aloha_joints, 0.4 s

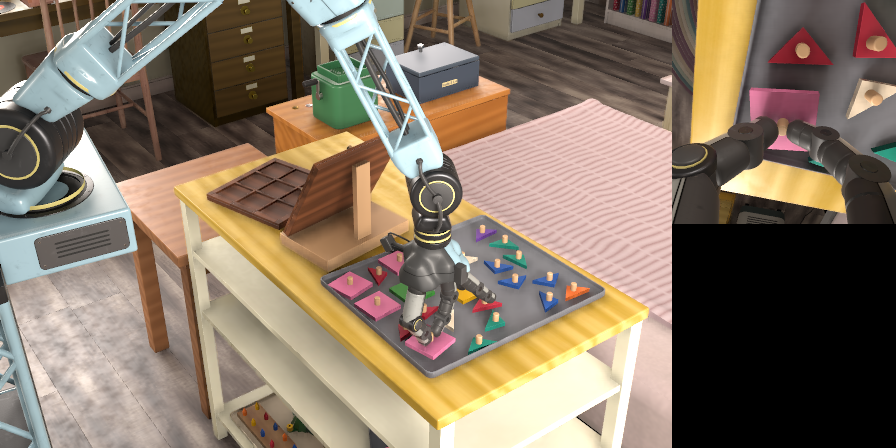R joints 32 47 4 108 -7 25 -44, 597 -309 52, 0 -1 -100, 94 35 0, 6, tips 0 -17 176, 30 126 156, 0 12 178, -30 125 156. Torso joints 575. Base. Camera -34 -1352 983, 35 79 -51, 90 -43 -4
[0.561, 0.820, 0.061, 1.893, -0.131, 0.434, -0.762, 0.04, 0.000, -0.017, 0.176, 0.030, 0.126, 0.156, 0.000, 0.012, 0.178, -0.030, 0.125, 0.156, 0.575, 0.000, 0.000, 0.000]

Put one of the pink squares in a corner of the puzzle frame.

[0.505, 0.756, 0.070, 1.867, -0.115, 0.525, -0.716, 0.00, 0.000, -0.009, 0.173, 0.030, 0.128, 0.154, 0.000, 0.000, 0.173, -0.030, 0.128, 0.153, 0.575, 0.000, 0.000, 0.000]
